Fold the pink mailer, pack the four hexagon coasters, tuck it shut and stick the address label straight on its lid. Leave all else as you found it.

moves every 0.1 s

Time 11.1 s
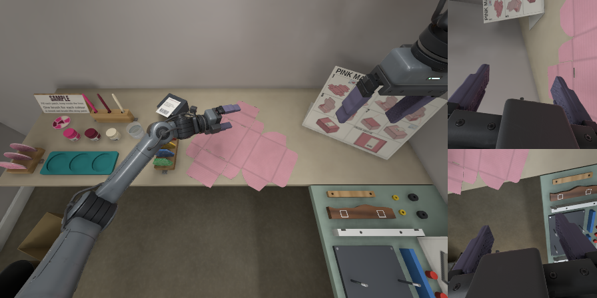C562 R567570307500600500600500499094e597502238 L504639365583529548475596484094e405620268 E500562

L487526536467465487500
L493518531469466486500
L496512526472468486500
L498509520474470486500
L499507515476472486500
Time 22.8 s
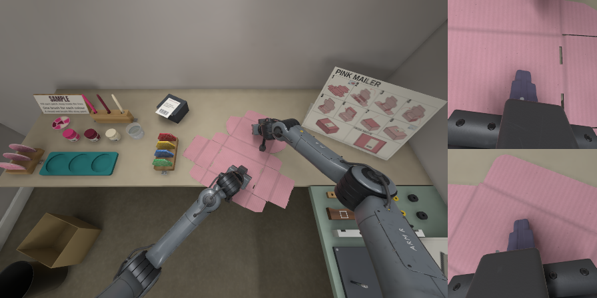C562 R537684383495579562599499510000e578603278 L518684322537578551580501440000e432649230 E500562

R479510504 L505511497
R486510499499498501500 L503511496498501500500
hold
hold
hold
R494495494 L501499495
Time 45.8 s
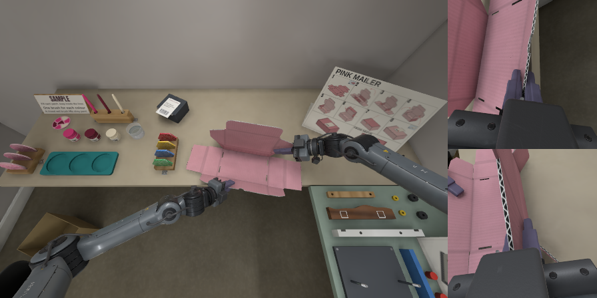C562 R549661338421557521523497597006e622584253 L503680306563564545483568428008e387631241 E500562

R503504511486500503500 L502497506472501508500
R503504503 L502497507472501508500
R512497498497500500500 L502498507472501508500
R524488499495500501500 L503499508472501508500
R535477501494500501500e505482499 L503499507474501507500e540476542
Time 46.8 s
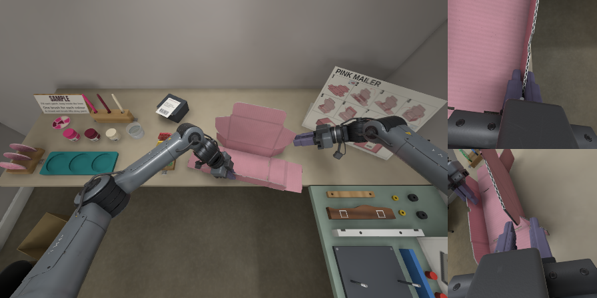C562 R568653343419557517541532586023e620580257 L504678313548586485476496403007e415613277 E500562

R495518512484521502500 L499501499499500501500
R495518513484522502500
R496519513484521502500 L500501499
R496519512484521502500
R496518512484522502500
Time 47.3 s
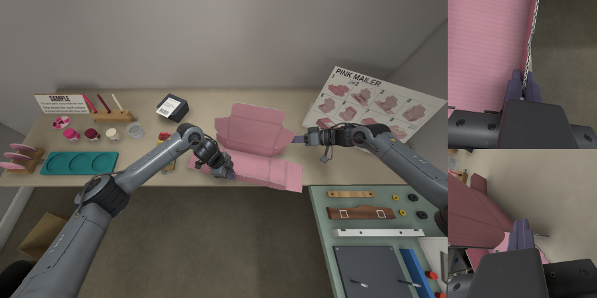C562 R565664351428562531569558545000e618589257 L504678313548586484476496403007e415613277 E500562

R496518512484522502500
R496519512484521502500
R496519512484521502500
R494520512484521502500
R491522510485520502500
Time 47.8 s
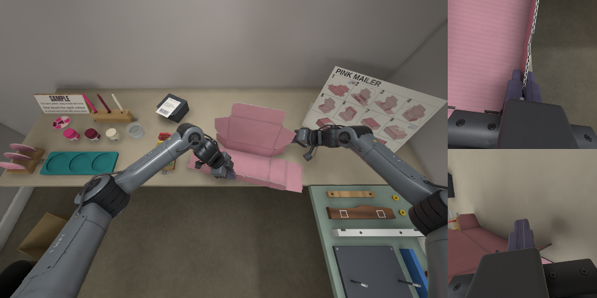C562 R563675358439570538574567495000e612596260 L504678313548586485476496403007e415613277 E500562

R484522507490514501500e486509509
R481521504495507500500
R486512502
hold
hold
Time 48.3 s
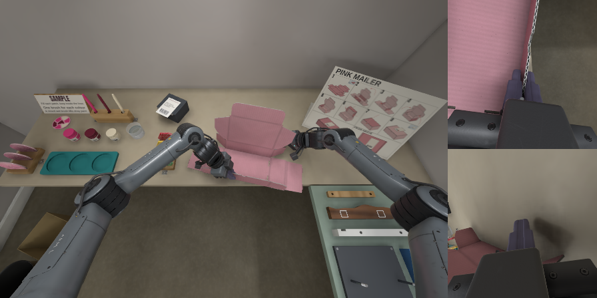C562 R556682359443572539572567483000e606600264 L504678313548586484476496403007e415613277 E500562

hold
R508500490
R516500480
R521501472
R518500469500501500500
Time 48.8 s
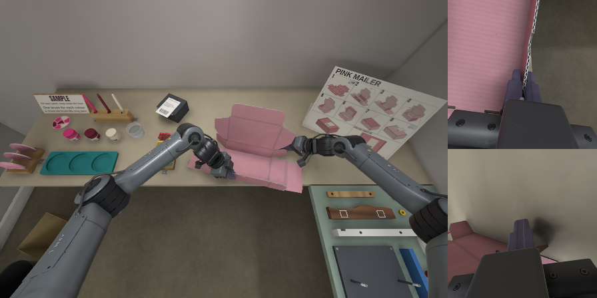C562 R563682350443572539572567482000e614599257 L504678313548586484476496403007e415613277 E500562

R511500467501502499500
R504500465502502497500
R494501466504503496500
R486501469504504495500
R478500474504505495500e509497485
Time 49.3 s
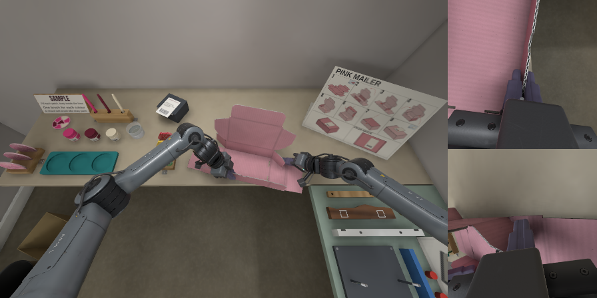C562 R561682332451574546576562481000e625597240 L504678313548586484476496403007e415612277 E500562

R472499481505505495500
R468500490505504494500
R465501498505504494500
R466500509506505493500
R470500518507505493500
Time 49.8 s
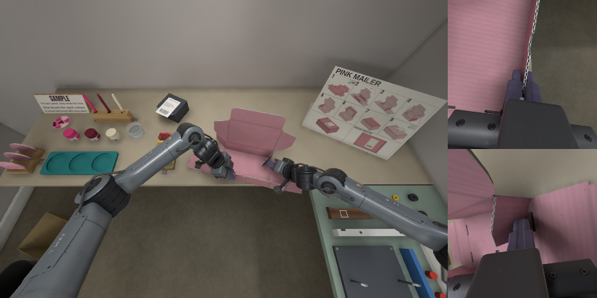C562 R543682331465574558582554480000e622602242 L504678313548586484476496403007e416612277 E500562

R477500524506504494500
R486500522505503495500e483508518
R499499503501500499500
R513500481496497504500
R530501474493495508500
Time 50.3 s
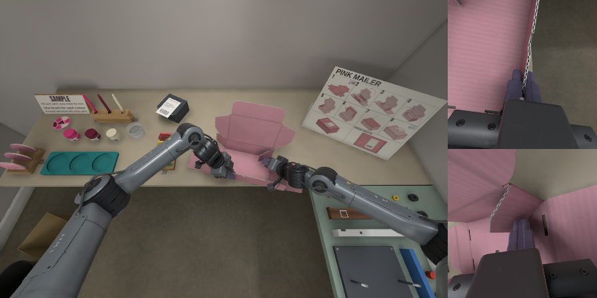C562 R542682332466573559582554480000e619604246 L504678313548586485476496403007e415613277 E500562

R540501476491493509500
R542499474491493505500
R540499468490494500500
R534500460490495497500
R528499456492495496500
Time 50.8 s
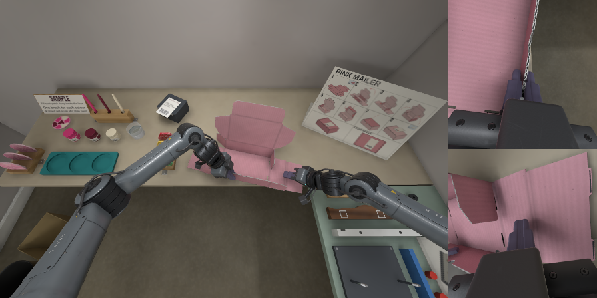C562 R562682316458580543582554480000e631592232 L504678313548586484476496403007e415613277 E500562

R516500452494496497500
R502501452496498498500
R483501463
R470501479e499503503
R474501505499500500500
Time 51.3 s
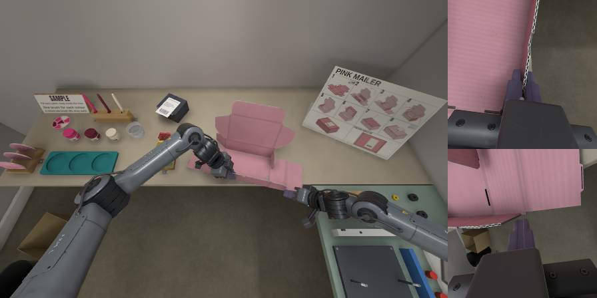C562 R559682295459584537584550479000e635586224 L504678313548586485476496403007e415613277 E500562

R486501527498499500500
R492500537498498501500
R492499538497498501500
R483500533497498501500
R474500528497498501500
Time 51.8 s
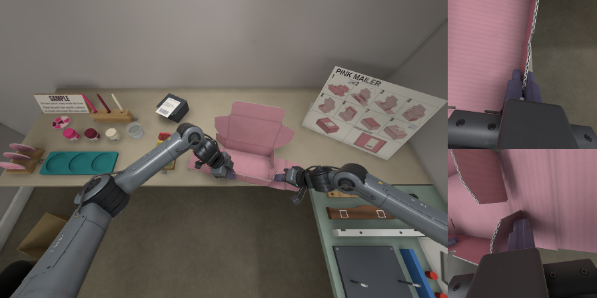C562 R550682314457585530584550480000e627594238 L504678313548586485476496403007e415613277 E500562

R467500517496498500500
R463499507496498500500e480509526
R465500496497499501500e485506518
R471501489497499501500
R484501490
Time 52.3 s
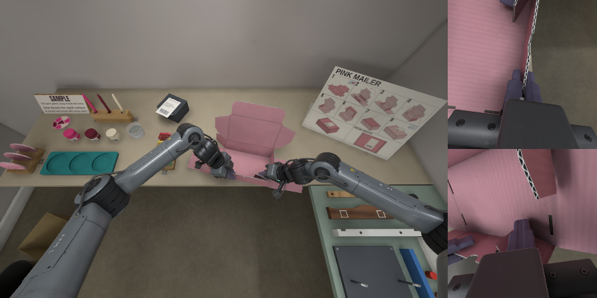C562 R533682314455586524584550479000e618600251 L504678313548586484476496403007e415613277 E500562

hold
R500500499
hold
hold
hold
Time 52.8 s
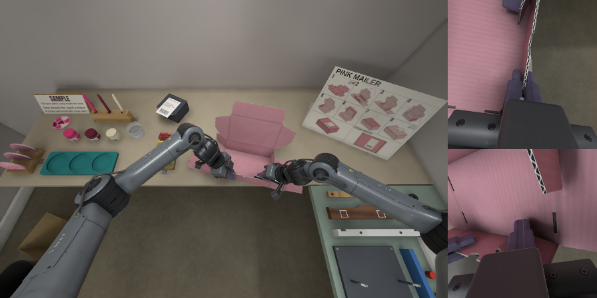C562 R532682314455586524584550479000e618600251 L504678313548586484476496403007e415613277 E500562

R513500506502501500500
R527500510503502499500
R538500503504503498500
R542500493506503496500
R537501481510504489500
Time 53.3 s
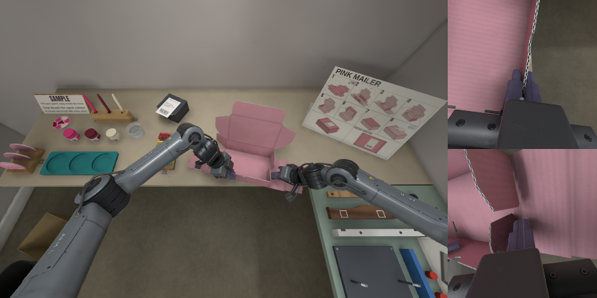C562 R547682315459586531585548479000e625596242 L504678313548586484476496403007e415612277 E500562

R529501474513504482500
R523500471514505479500
R522499471514505479500
R520499474512505481500
R518499477511504482500e504500487
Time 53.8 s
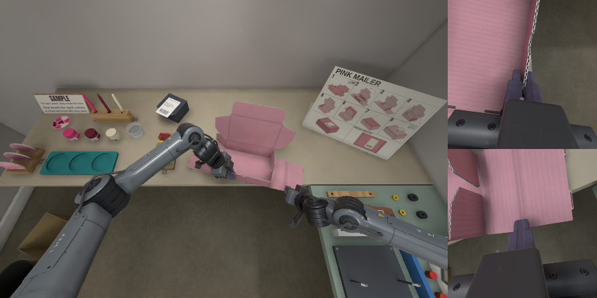C562 R562682298498583556596517479000e631593229 L504678313548586484476496403007e415613277 E500562

R515502481510503485500e502503490
R511509485507503489500
R509515488505503491500
R508516492505502493500
R509518503503501495500
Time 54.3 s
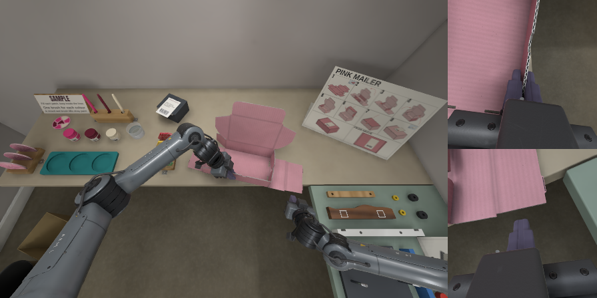C562 R568689291515575564597501476000e629599228 L504678313548586484476496403007e416612277 E500562

R508519517
R506509526
R506496527
R505484519
R502476511501500501500
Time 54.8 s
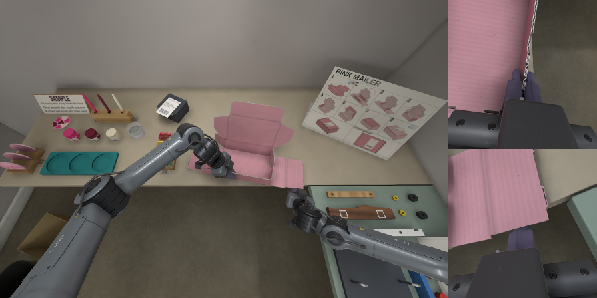C562 R571689302516575565597500476000e629600230 L504678313549586486478496403007e415613276 E500562

R497472505502500506500
R493472504503500512500
R488472504504500516500
R483471505505501519540
R479472506505500523540
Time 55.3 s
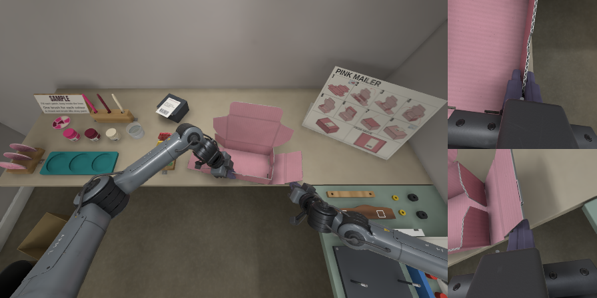C562 R564673304497572570593527476000e633591224 L504678313549586486478496403007e415613276 E500562

R477475507506500525540
R476481508506500524540
R475487510505500522540e500500502
R477491515502498516540
R479494520498496508500
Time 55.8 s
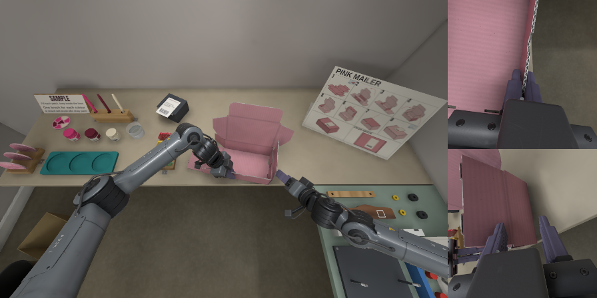C562 R552665311471561574577561481056e634589223 L504678313548586485477496403007e415613276 E500562

R482501520495496502500
R483505520494496500500
R485511519495497498500
R487516517497499496500
R490520514496500490500
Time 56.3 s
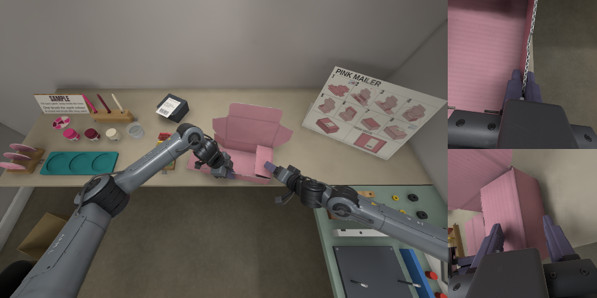C562 R544670321469568567580556480060e629595234 L504678313548587486478496403008e415613277 E500562

R493522511495500483470
R498521509495500477500
R503519506494500475500e474510535
R507514503494500477500
R508509502495501481500
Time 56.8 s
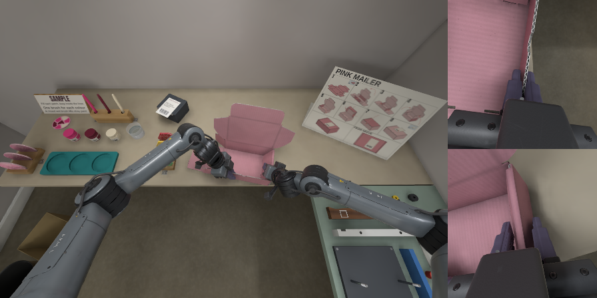C562 R544679324497580560595521477030e617602251 L504678313547587485477496403007e415613277 E500562

R505510501496501484500
R504510500496500485470
R504506499497500490500
hold
R506505498
